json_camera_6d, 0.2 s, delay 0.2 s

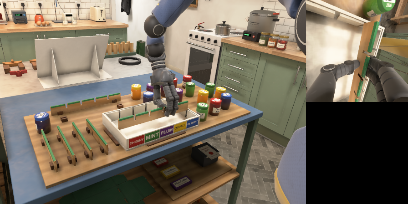R 58 37 972, 19 98 0, 60 -12 -79, 0, tips 0 -3 169, 15 17 181, -15 14 180. Base. Camera 525, 5 -90 -43
{"arm": {"position": [0.058, 0.037, 0.972], "rotation": [0.775, -0.145, 0.615, 0.604, -0.116, -0.789], "gripper": 0.000, "thumb": [0.000, -0.003, 0.169], "index": [0.015, 0.017, 0.181], "middle": [-0.015, 0.014, 0.180]}, "base": [0.000, 0.000, 0.000]}

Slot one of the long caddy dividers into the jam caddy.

{"arm": {"position": [0.060, 0.040, 0.973], "rotation": [0.775, -0.144, 0.615, 0.605, -0.115, -0.788], "gripper": 0.001, "thumb": [0.000, 0.014, 0.161], "index": [0.015, -0.013, 0.166], "middle": [-0.015, -0.015, 0.165]}, "base": [0.000, 0.000, 0.000]}
